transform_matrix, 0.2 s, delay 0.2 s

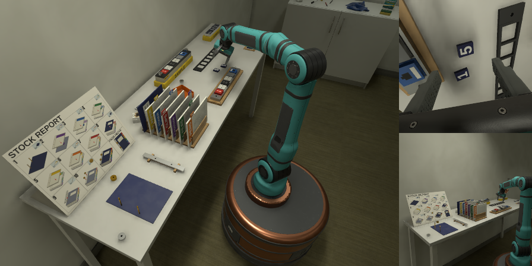R 508 -471 102, 25 -31 -92, 96 -7 28, 76. Camera 184 938 873, 22 -68 -70, -95 -31 1
matrix: 0.154 0.957 0.246 0.508 0.948 -0.073 -0.311 -0.471 -0.279 0.281 -0.918 0.102; gripper: 0.076

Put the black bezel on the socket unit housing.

matrix: 0.134 0.990 0.040 0.600 0.907 -0.106 -0.409 -0.568 -0.400 0.092 -0.912 0.091
